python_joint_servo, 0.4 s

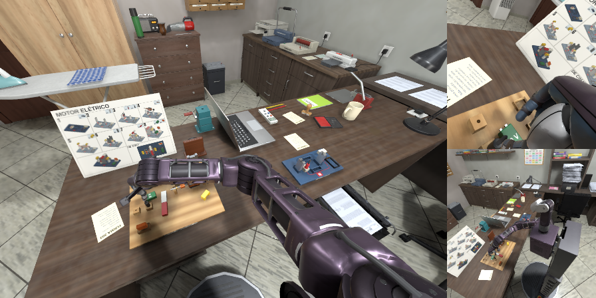R joints 64 2 -82 90 42 -65 51, 453 202 110, -9 12 -99, 77 64 0, 14, tips 13 20 104, 13 58 105, 6 36 62, -8 34 56, -18 33 50. Torso joints 661. Base. Head -13 46. Camera 130 -18 614, 68 -15 -72, -22 -98 0
arm.servo_j([1.109, 0.042, -1.423, 1.568, 0.726, -1.131, 0.886])
arm.gripper.move(0.014)
arm.move_thumb(0.013, 0.020, 0.104)
arm.move_index(0.013, 0.058, 0.105)
arm.move_middle(0.006, 0.036, 0.062)
arm.move_ring(-0.008, 0.034, 0.056)
arm.move_little(-0.018, 0.033, 0.050)
torso.move(0.661)
base.move(0.000, 0.000, 0.000)
head.move(-0.219, 0.799)

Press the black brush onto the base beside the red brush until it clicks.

arm.servo_j([1.080, 0.044, -1.435, 1.538, 0.718, -1.093, 0.864])
arm.move_thumb(0.013, 0.020, 0.105)
arm.move_ring(-0.008, 0.034, 0.055)
arm.move_little(-0.018, 0.033, 0.049)
